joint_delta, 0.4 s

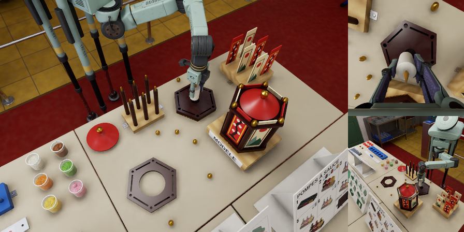R joints -46 107 83 98 72 95 126, 730 -49 106, 0 0 -100, 0 100 0, 38. Torso joints 584. Base. Camera 1018 -648 902, -30 46 -84, 82 57 2

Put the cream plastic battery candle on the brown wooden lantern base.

R483483515516519487507491
